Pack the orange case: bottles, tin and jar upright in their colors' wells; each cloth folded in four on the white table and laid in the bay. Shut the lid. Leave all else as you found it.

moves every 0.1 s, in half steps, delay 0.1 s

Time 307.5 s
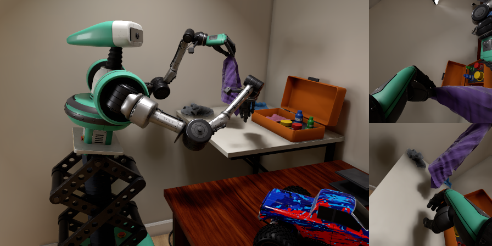C517 R570597589509598517493484598027t515526624i521568625m504568625r487569621l472571609e515593510 L558532629570566527431553550000t514461626i522446627m503446627r488453622l472451609e469580658

hold
hold
hold
R497496495503498501500
R495492489507496503500
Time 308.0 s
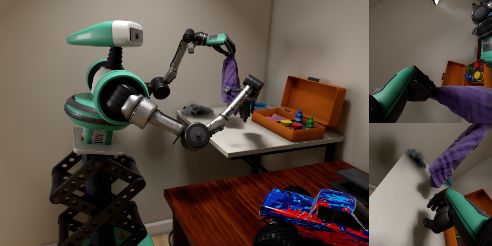C517 R570597589510598517493484598027t515526624i521568625m504568625r487569621l472571609e514595513 L558532629570566527431553550000t514461626i522446627m503446627r488453622l472451609e469580658

R492488481513494506500
R492484474519494507500
R490478466526490507500
R485474459530488509500
R486472457532488508500
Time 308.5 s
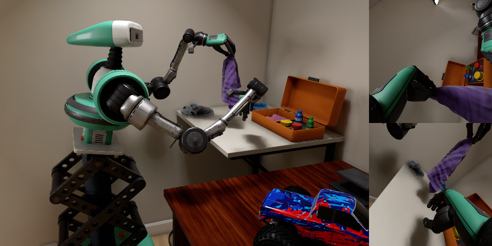C517 R567592581501593536487464593027t515526624i521568625m504568625r487569621l472571609e511599508 L558532629570566526431553550000t514461626i522446627m503446627r488453622l472451609e469580658

R486474457533488510500
R486474457533486510500
R487476458531486511500
R489478464525488510500
R490484473520492506500
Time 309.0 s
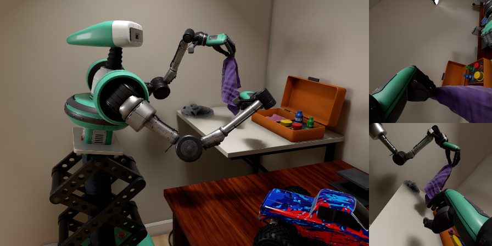C517 R563585571489579560482439577027t515526624i521568625m504568625r487569621l472571609e508603505 L558532629570566526431553550000t514461626i522446627m503446627r488453622l472451609e469580658

R493488483515494505500
R495492489509496503500
hold
hold
hold
L496500498497500499500
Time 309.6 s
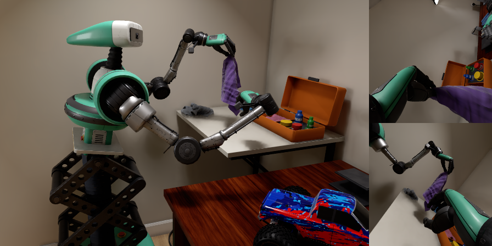C517 R562583568485574566481432571027t515526624i521568625m504568625r487569621l472571609e507604505 L558532629570566527431553550000t514461626i522446627m503446627r488453622l472451609e469580658

L494500494496498498500
L492500491493494497500
L487500487492492495500
L483500485490490495500
L481502482488488496500e497506502
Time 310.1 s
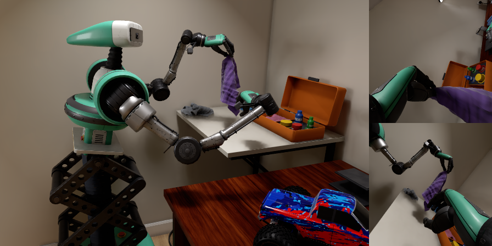C517 R562583568485574566481433571027t515526624i521568625m504568625r487569621l472571609e507604505 L555532626571566526431558543000t514461626i522446627m503446627r488453622l472451609e469583657

L480504480485486495500e493498512
L479504478487486494500e496502505
L479506478487488494500
L479506478485488495500
L479506478485486495500e501504497
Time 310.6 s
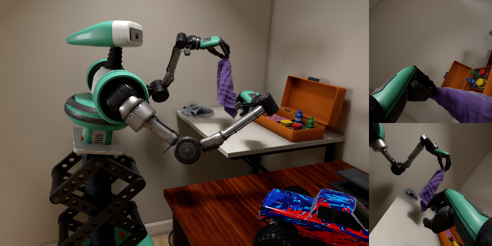C517 R562583568485574566481433571027t515526624i521568625m504568625r487569621l472571609e507604505 L550533621571566525430565528000t514461626i522446627m503446627r488453622l472451609e468584658

L477506477487486494500e498494508
L477506479488486496500e499498503
L477510479486486497500e503504491
L477510477485486495500e502502496
L477512477487488494500e501496504
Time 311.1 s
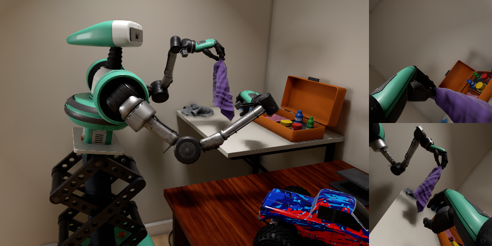C517 R562583568485574566481433571027t515526624i521568625m504568625r487569621l472571609e507604505 L543536615571566525431572508000t514461626i522446627m503446627r488453622l472451609e468585657

L481510482490490495500e501496502
L484510487492492498500
L489506490494494499500
L493504493497496499500
hold
